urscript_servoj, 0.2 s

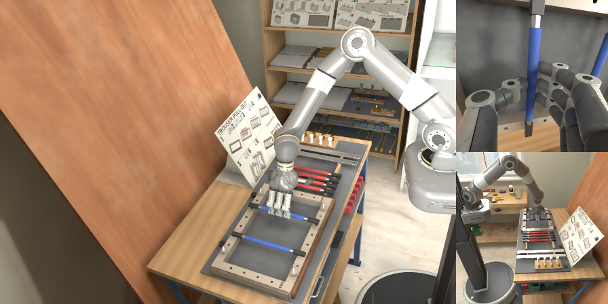R joints 32 49 39 111 -38 32 -64, 581 59 933, 6 25 -97, 22 94 26, 11, tips 0 -18 175, 30 16 178, 0 16 178, -30 16 178. Torso joints 878. Base. Camera 372 1226 2060, 26 -78 -58, -97 -23 -12
servoj([0.5667, 0.8592, 0.6728, 1.9322, -0.6616, 0.5660, -1.1170])
rq_move(237)
set_thumb([0.000, -0.018, 0.175])
set_index([0.030, 0.016, 0.178])
set_middle([0.000, 0.016, 0.178])
set_ring([-0.030, 0.016, 0.178])
set_torso([0.878])
set_base([0.000, 0.000, 0.0000])

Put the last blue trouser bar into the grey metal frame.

servoj([0.5642, 0.8631, 0.6693, 1.9314, -0.6627, 0.5616, -1.1147])
rq_move(255)
set_thumb([0.000, -0.007, 0.171])
set_index([0.030, 0.011, 0.176])
set_middle([0.000, 0.008, 0.176])
set_ring([-0.030, 0.009, 0.176])
